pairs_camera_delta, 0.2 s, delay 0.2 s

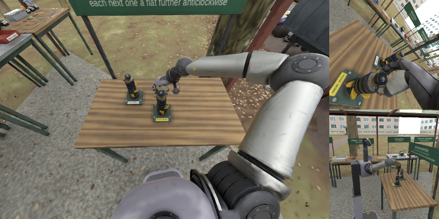R -19 -86 579, 0 55 84, -93 -30 20, 30, tips 13 16 104, 21 58 106, 5 59 105, -8 36 47. Base. Head -11 57. Camera 627, 0 -55 -83

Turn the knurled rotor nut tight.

position x=+0 y=+0 z=+0 rotation rx=+0.0 ry=-14.0 rz=-22.2 grip=+2 thumb thumb_x=+0 thumb_y=-2 thumb_z=+0 index index_x=+0 index_y=+1 index_z=+0 middle middle_x=+0 middle_y=+2 middle_z=+0 ring ring_x=-1 ring_y=+0 ring_z=+0 | base forward=+0 left=+0 turn_left=+0.0 | head pan=-0.1 tilt=-0.1
